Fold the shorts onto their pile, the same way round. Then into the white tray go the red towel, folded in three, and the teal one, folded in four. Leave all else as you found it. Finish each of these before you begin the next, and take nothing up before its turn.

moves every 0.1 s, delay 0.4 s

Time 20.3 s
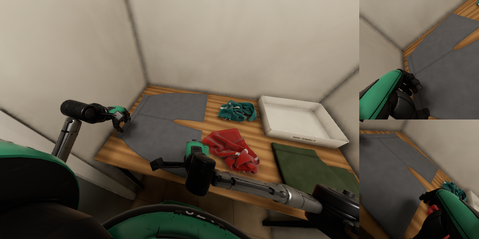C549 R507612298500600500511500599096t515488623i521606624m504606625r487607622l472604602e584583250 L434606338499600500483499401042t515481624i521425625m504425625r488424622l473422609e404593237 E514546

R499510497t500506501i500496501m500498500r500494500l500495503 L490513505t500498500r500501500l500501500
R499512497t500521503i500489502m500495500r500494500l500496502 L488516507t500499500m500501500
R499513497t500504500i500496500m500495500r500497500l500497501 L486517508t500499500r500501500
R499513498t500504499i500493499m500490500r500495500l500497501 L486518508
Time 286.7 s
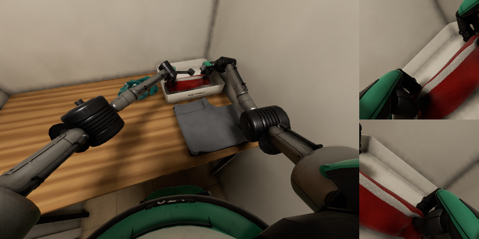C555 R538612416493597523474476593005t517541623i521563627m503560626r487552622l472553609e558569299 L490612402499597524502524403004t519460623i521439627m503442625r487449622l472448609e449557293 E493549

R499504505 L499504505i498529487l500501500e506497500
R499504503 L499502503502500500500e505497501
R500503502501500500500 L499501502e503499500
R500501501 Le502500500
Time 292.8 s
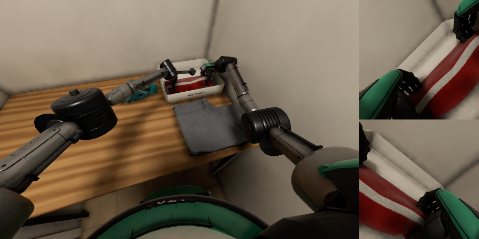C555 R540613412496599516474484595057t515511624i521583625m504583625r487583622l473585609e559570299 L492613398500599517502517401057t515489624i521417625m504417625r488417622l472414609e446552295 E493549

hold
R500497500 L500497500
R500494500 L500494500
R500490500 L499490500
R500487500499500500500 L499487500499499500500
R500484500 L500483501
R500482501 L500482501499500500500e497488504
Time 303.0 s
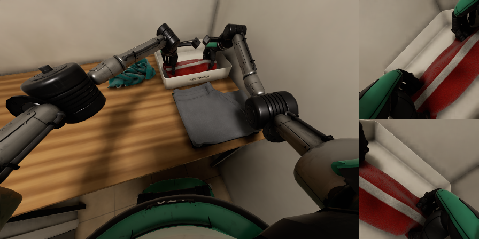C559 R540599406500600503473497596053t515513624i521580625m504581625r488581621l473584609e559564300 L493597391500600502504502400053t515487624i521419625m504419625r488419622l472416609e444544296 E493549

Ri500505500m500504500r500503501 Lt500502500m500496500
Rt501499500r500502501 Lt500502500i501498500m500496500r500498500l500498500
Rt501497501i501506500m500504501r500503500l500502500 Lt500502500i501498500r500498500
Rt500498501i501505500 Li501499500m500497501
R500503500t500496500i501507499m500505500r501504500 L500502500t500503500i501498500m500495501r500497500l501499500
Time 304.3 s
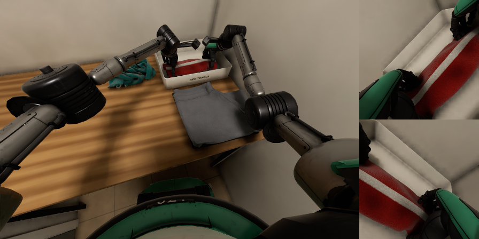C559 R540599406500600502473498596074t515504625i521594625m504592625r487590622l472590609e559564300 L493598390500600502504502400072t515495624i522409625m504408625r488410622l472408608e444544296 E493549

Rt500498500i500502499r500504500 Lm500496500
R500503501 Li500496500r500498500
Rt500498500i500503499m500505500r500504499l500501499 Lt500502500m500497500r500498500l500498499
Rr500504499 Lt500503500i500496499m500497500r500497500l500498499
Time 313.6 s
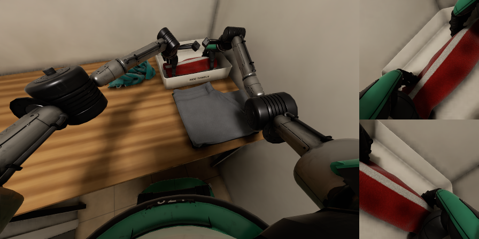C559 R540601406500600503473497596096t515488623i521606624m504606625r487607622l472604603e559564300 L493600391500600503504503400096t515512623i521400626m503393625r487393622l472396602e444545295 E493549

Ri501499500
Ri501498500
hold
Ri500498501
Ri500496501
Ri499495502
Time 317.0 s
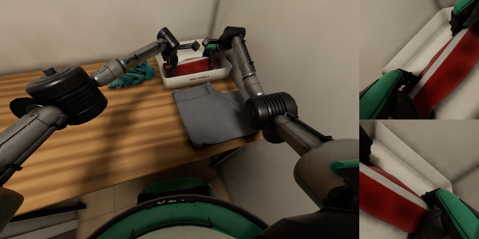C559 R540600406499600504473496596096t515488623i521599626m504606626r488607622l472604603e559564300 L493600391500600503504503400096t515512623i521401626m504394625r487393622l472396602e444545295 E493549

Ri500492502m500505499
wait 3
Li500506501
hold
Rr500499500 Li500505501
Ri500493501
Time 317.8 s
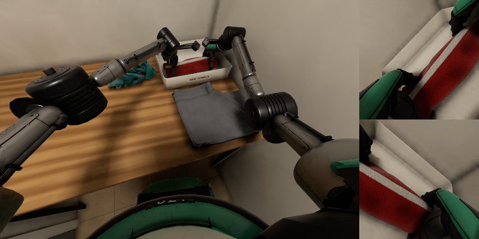C559 R540600406499600503473496596096t515488623i521599626m504606625r487607622l472604603e559564300 L493600391500600503504503400096t515512623i521401626m504394626r487393622l472396602e444545295 E493549

Lm500499499
hold
Li501505501
Lm500499500
Ri500492502
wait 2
Rm499505499
hold
Lm500499501
Li500506501
Ri501492501
Lm499500500
Ri501493501
Ri500493502
R501502499i500492502 L500501500i500507501
R501498499r500499501 L500497500
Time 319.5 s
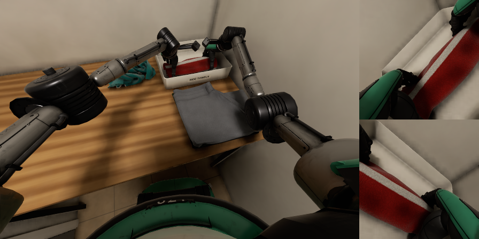C559 R540600406499600503473497596096t515488623i521599626m504606625r487607621l472604603e559564300 L493600391500600503504503400096t515512623i521401626m504394626r487393622l472396602e444545295 E493549

R501493500m499504500l500501500 L500493499i500507502
R501487500 L500487499
R500482499t500501500i500495501m500499500r500499500 L499482499t500499501i499505501m500501500r500501500l500501500e496489502
R500479499m500497500 L500479499501500500500i500498500e494488503
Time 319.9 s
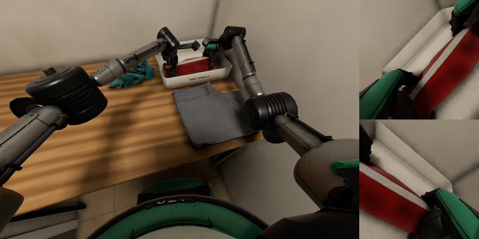C559 R540600406499600503473497596096t515488623i521599626m504607625r487607621l472604603e559564300 L493599391500600503504503400096t515512623i521402626m504394626r487393622l472396602e444545295 E493549

R500480499t499504501i500502499m501494500r500496499l500497502 L500481500t500498501i500491498m501502500r500502500l500501501
R500483500501501501500t499501500i500511497r500499499l500499501 L499485500501500500500i501489498l500502502
R500486500t500502501i500510498m500495500r500498500l500498501 L500487500t500497501m500499500r500503500l500502501
R500490499501500501500 L500490499501500500500t500493502i500497499m500499500
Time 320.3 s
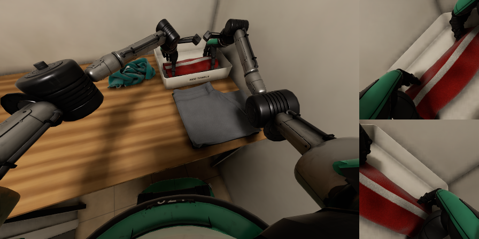C559 R540594406500600502473498596096t516489623i521591628m503609625r488606622l472604602e559563300 L493594390500600502504502400095t515512623i520409628m503394626r487394622l472397603e443543296 E493549

R500492498502500500500t500505501i500498500m500495501r500495500l500497502 L501492498502500500500t500497501i500502500m500501500l500501501
R501494498502500500500t500509502i500495501m500498501 L500493498502500500500t500497500i500504500m500504500r500504500l499500500
R501495497502500501500t500501500i500499500m500498500r500499500l499498501 L500494497502500500500i500505500m500509500r500504500l500504502
R501495496502500501500t500502499i500496499m500496499r500496500l500497501 L501495496503500500500t500498500i500504500m500511500r500504500l500502501
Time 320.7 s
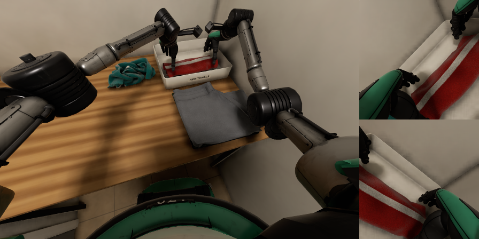C559 R540588406499600503473497596096t515491624i521601625m504603625r488603622l473601604e560561301 L493587390500600504504504400096t515509624i521398625m504395626r487397622l472400605e441539296 E493549

R502496495503500501500t500507499i500491499m500490499r500490500l500493503 L502496495503500501500t500493500i500508500m500511500r500508500l500506502
R502496494503500501500t500510500i500489500m500488500r500488500l500494503 L501496495503500501500t500489500i500510500m500510500r500511500l500504502
R502497494503500501500t500511500i500488500m500487501r500488500l500490502 L501497495503500500500i500511500m500512500r500511500l500507502
R501498495503500501500t500510500i500494500m500494500r500495500l500492501 L501498495503500500500t500492500i500509500m500505500r500511500l500505501
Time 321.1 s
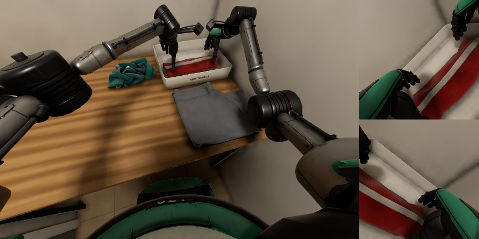C559 R540585405498600506473493596088t515496625i521598626m504599625r488599622l472598606e561563300 L493584389500600507504507400087t515504625i521403626m504401626r487401622l472403606e438539296 E493549

R501499496t500510500i500495500m500495500r500495500l500495500 L501499496503500500500t500491500i500504500m500505500r500506500l500509500
R501499497502500500500t500502500i500495500m500495500r500495500l500495500 L502499497t500491500i500505500m500505500r500505500
R501500498t500502500m500495500 L501500498501500500500t500499500i500504500r500504500l499501498
Rt500503500m500499500r500497500 Lt500498500m500504500l499500499
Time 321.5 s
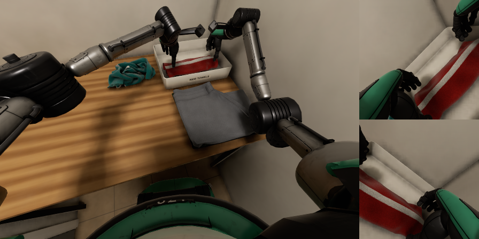C559 R541583403497599511474488596062t515508625i521584625m504585625r488585622l472587609e563567297 L493583388499599512504512401063t515493625i521415626m504416626r487414622l473413610e435539296 E493549

Rt501516498i500493499m500497499 Lt500494499i500503499m500502499
Rt500500499i500499500m500499500 Lt500486498i500507499m500504499l500501500
Rt499497500m500499500 Lt500499500i500501500m500501500
R500499499 Lt500505500i500498500m500499500
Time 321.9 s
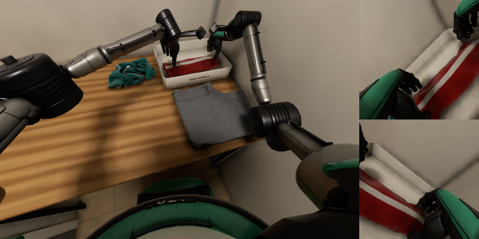C559 R541583402497599513474486595050t515513625i521578625m504579625r488580622l472581609e564569296 L494583386499599514504514401050t515486625i521421626m504421626r488421622l472419609e433540295 E493549

hold
Ri500501500 Li500498500
hold
R500500500
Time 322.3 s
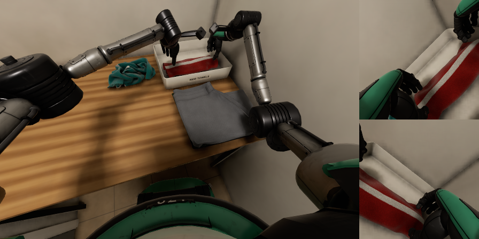C559 R541583402497599513474486595046t515517624i521577625m504578625r488579622l472581609e564569296 L494583386499599514504514401040t515479624i521425625m504424625r488422622l472420609e433540295 E493549

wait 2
R500501500t500501500r500499500l500499500 L500501499t500499500r500501500l500501500
R500503499501500501500t501506500i500497500m500499500r500497500l500497500 L500503499501500500500t500494500i500502500m500501500r500503500l500502500
R500506499t500502500i500498500m500498500r500498500l500498500 L500506498t500498500m500502500
R500507499502500501500t500506499i500497500r500496500l500497500 L501508497502499500500t500494500i500503500r500503500l500503500
R500509500t501515497i500492499m500495499 L502510497t501484497i500508499m500505499
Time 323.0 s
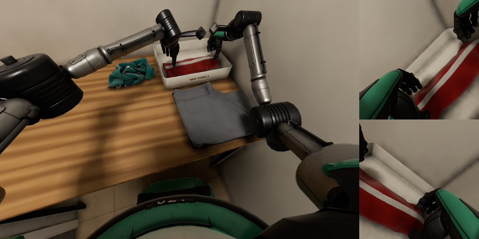C559 R541583402497599513474486595047t515516624i521578625m504578625r488579622l472580609e564569296 L494583386499599514504514401047t515485624i521422625m504422625r488422622l472420609e433540295 E493549

R500510499502500501500t500502500i500497500m500496500r500497500l500497500 L502511497502499500500t500498500i500503500m500504500r500502500l500503500
R500511499502500501500t500502500i500498500m500498500 L501511498t500496499i500503500r500502500
R500511500502500500500t499494502i500501501m500499501 L500511498502500501500t499507502i500499501
R500511500 L500510498t499504501
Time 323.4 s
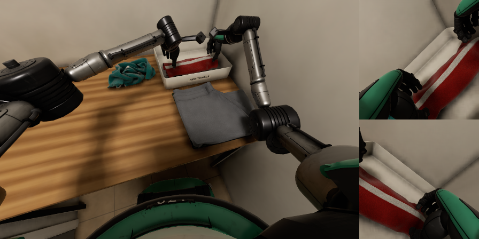C559 R541586402495599516474484595039t515521624i521575625m504576625r488575622l472577609e564571294 L494586386499599516505516401039t515479624i521425625m504424625r488425622l472423609e432542295 E493549

R499511499t500497500 L500511499
R499511499t500499500 L500511500
R500511500 L500511499
R500511500 L500509499
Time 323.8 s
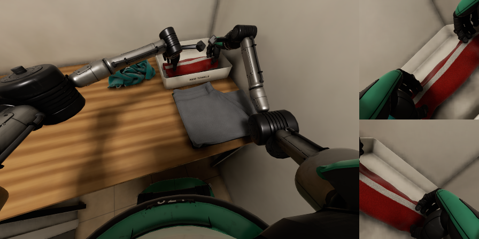C559 R541591402495598518474481595034t515524624i521572626m504573625r488573622l472575609e564574292 L494591385499598519505519402033t515476624i521429625m504428625r488427622l472425609e432544294 E493549

R500509500 L500508500e501500500
R500506500 L500506500
R500504499 L500503500
R500503499 L500502500
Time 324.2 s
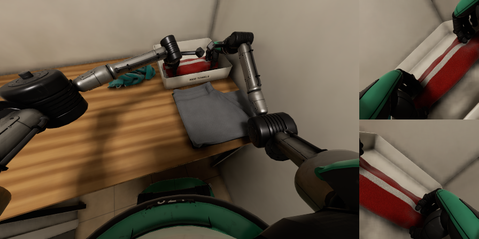C559 R541596402495598518474481595036t515522625i521572626m504572625r488573622l472575609e564575291 L494596385499598519505519402035t515478624i521428626m504428625r488427622l472425609e432547294 E493549

R500502500i500500499m500499500r499499500
L500501500
Lm500500501
hold
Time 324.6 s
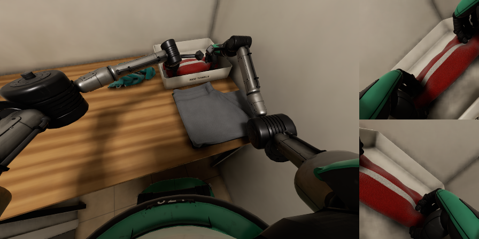C559 R541598402495598518474481595036t515522625i521572626m504573626r488573622l472575609e564576290 L494598385499598519505519402035t515478624i521428626m504428625r488427622l472425609e433547294 E493549

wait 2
Rm500499499r500499500 L500501500r500500499
hold
R500502500r501500500 Lm499500500
Ri500500501 L500501501
Li500500499r500500501
L500501500m500500499
Rm500499501
L500502500
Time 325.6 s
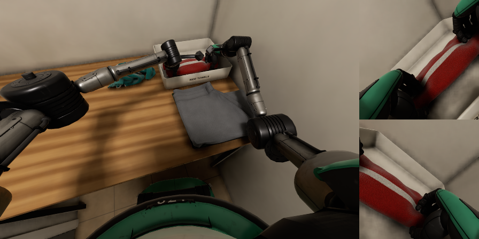C559 R541598402495598518474481595035t515522625i521572625m504572625r487572622l472575609e564576290 L494598385498598519505519402035t515478624i521428626m504428626r488427621l472425609e433547294 E493549

R500502500
Rr499500500 Li500500501m501500501
hold
hold
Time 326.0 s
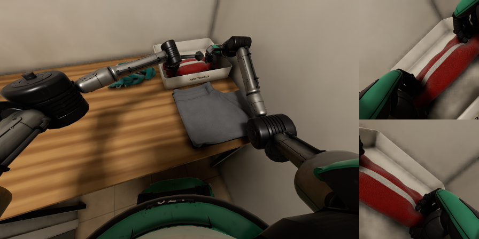C559 R541598402495598518474481595035t515522625i521572626m504572625r488572622l472575609e564576290 L494598385498598519505519402035t515478624i521428625m503428625r488428622l472425609e433547294 E493549

Ri500500499
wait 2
Rm500499499
hold
Lr499500500
Rt500502499i500501500m501500500r500497500l500496500 L500502501t500497500i500502500m500501500r500505500l500506500
R500503500t501509498i500498500m500498500r500495500l500495500 Lt501491498i500505499m500503499r500506500l500507500
Rt501516496i500494499m500496499 Lt501486497i500508498m500504499r500505500
Rt502521494i500490498m500494499 Lr500503500l500503500
Rt501515496r500497500l500498500 L500502501t500496500i500503500r500502500
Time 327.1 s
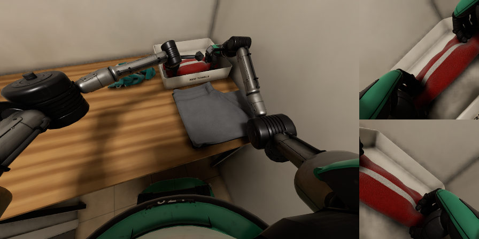C559 R541598402495598519474481595035t515522625i521572625m504572625r487572622l472575609e564576290 L494598385498598519505519402035t515478624i521428626m504428625r487428622l472425609e433547294 E493549

R500503500t500504500i500496500r500497500l500497500 L500502500t500502501r500502500l500502500
Rt500497502i500499500r500496500l500496500 L500502500t500504501m500500501r500502500l501503500
R500503500t499494502m500498500 Lr500503500
Rt499494502i500500501r500497500l500497500 L499502501t500503501l500502500
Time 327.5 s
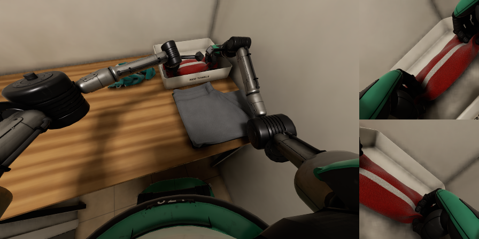C559 R541599402495598519474481595012t516540620i521565624m504568624r487568622l472570609e564576290 L494599385498598519505519402016t516465622i521435624m504433624r487434622l472432609e433547294 E493549

Rt500495502i500501501m500499501r500497500 L499503501i500499501
Rt500496502 Lt500502501
R500504500r500497500l500499500 Lr500501500l500501500
Rm500499500l500499500 Lm500500501
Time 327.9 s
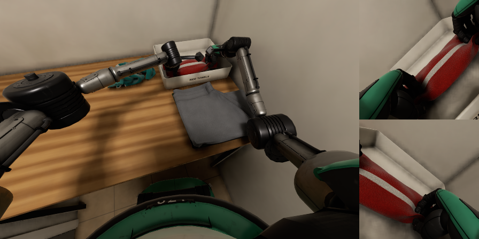C559 R541599402495598519474481595014t515537622i521565624m504567624r487565622l472566609e564576290 L495599385498598519505519402019t516469623i521435625m504434624r488437622l473435609e433548294 E493549

Rr500497499l500499500 L500503501i500500499l500501500
Rt500499500r500498499 Li500499500
Rt500497500i500502501m500500501r500501499l500503500 Lt500501500m500498500r500497500l500497500
Rt500495500i500503501m500501500r500505500l500506500 Lt500503500i500497500r500494500l500494500
Rt500495500m500502500r500505500l500506500 L499503501i500497500m500497500r500493500l500493500
Rr500505500 Li500497501m500497501
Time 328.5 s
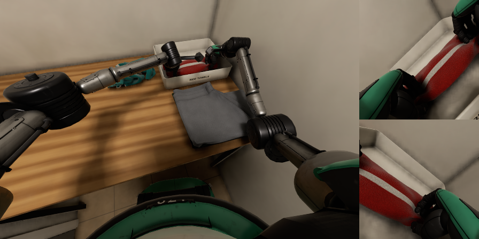C559 R541599402495598519474481594019t515531624i521565625m504566625r487563622l472563609e564576290 L495599385498598519505519402021t515471624i521435625m504435625r488439622l472437609e434548294 E493549

R500504501i500503500 L499503501r500496500
Rt500503500i500499500r500497500l500496500 Lt500498500r500502500l500503500
Rt501508499i500497500m500498500r500494501l500494500 Lt500492498i500502499m500501500r500505500l500505500
Rt500502500i500501500m500500501r500498501l500498500 Lt501485496i500505498m500503499
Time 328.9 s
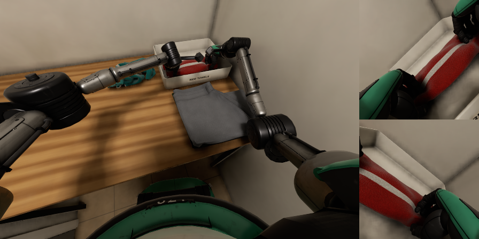C559 R541599402495598519474481594026t515526624i521566625m504568625r487567621l472569609e564576290 L494599385498598519505519402025t515474624i521434625m504433624r488433621l472431609e434548294 E493549

Rt500506499i500497500m500498500r500496500l500497500 L500504501t501485496i500507498m500503499
R501504500t501512496i500493498m500496499 Lt502482494i500510498m500504499
Rt502519493i500490497m500494498 Lt502482493i499511497m500504499r500501500l500501500
Rt501514495r500496500l501498500 L499503501t502485494m500504500r500502500l500502500
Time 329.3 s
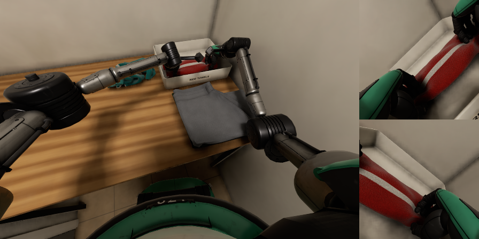C559 R541599402495598519474480594021t516530624i521565625m504567625r487565622l472565609e564576290 L494599385498598519505520402020t515469623i521434625m504434624r488435621l472433609e433548294 E493549

R500505500t501507498i499494498m500496499 Lt501489496i499509498r500503500l500503500
Rt502514495i499490497m500494499 Lt501489496
Rt502516494i499489497 Li500509498r500503500l501503500
R501504499t504525488i499483494m501490497r500497499l500499500 Lt502484493i500512496m500505499
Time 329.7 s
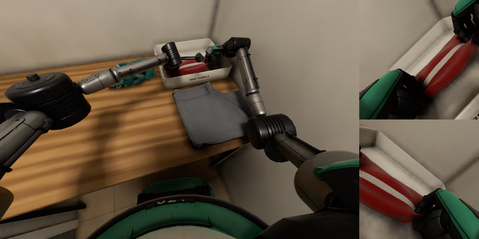C559 R541599402495598519474480594008t516540621i521562624m504565624r487563622l472563609e564576290 L495600385499598519505520402006t516458621i521438624m504438623r488437621l472435609e434548294 E493549

Rr500496499l500498500 Lr500502500l500502500
Rt504527485i500480492m501489496l500498500 Lt503474487i499517494m500508498
R500505500r501496499l500498500 Lt503473486i499518493m500508497
Rt504528484i500479492m500488495 L499504501t504471484i499520493m500509497r500502500l500501500
Rt504528484l500499500 Lt504470483i500521492m500510496l500502500
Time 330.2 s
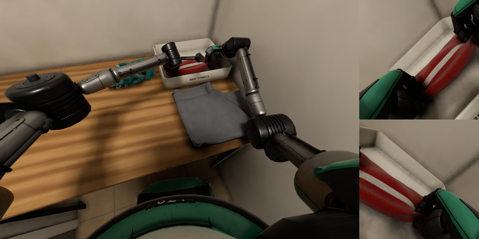C559 R541599402495598519473480594006t515542621i520562624m504563625r487562622l473562609e564576290 L495600385499598520505520402005t516459622i521438625m504439624r488440621l473439609e434548294 E493549

Rt504529484i498478492r500496500l500499500 Lt505469482i500522491r500502500
Ri497478491m500488495l500499500 Li499522491m501510496r500502500l500502500
Rt504530483m501487495l500498500 L499503500r500502500
Ri498477491r500496499 Lt503468482
Rm501487495 Li498523491
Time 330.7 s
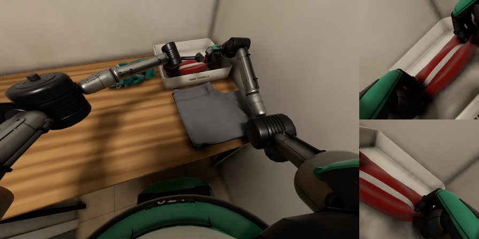C559 R541599403495598519474480594005t516542621i523561625m504563625r488560622l473559609e564576291 L495600386499598520505520402004t516458622i521438625m504440624r487442622l472441609e434548294 E493549

R500505499 Lm500510496r500502500
Rt502532482i490481492m500486495r500497499l500499500 L498504501l500501500
R499505499 Lm501511496
Rt502533481i491480491r500497499l500499500 Lt507468481i504524491
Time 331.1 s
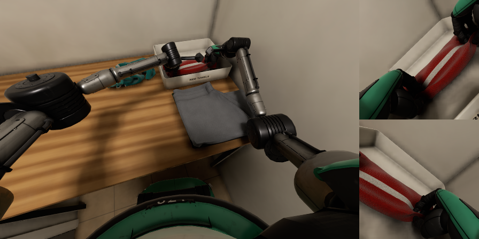C559 R541599403495598519474480594004t518542622i528559625m505562625r487557622l473557609e564576290 L495600385499598520505520402003t516457622i521438625m504441624r487444622l472443609e434548294 E493549

Ri495477490m500486494l500499500
Rr501497500 Lt506467481
R501505500499500500500l500499500 Li500524490r500501500l500501500
Lm500511495
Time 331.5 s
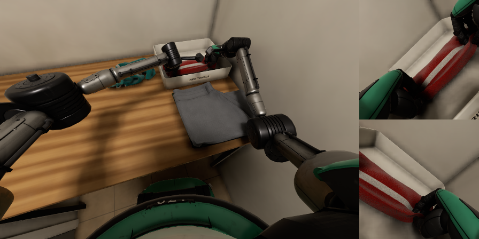C559 R541599402495598519474480594003t516542622i524560626m505562626r487556622l473556609e564576291 L495600385499598520505520402003t514458622i516438625m503441624r487445622l472443609e434548294 E493549

Rr500498499 Lt504466480r500502500
hold
R501503500 L500502501m501511495
R501501501 L500499501499499500500
R501497501 L499494501
